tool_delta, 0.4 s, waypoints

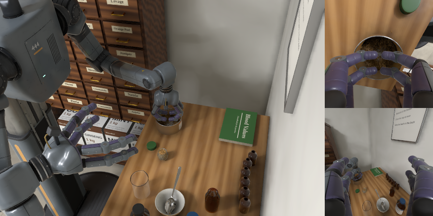R -174 582 561, 74 7 67, 67 -5 -74, 151, tips 22 -87 176, 22 87 176, -22 87 176, -22 -87 176. L -40 1043 1056, 0 100 0, -100 0 7, 8, tips 22 14 156, 22 -13 155, -22 -13 155, -22 13 155. Camera 1094, -4 68 73, 100 6 0

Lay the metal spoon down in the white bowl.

R500500500 L500500500500500500510t500504501i500494501m500495501r500506501
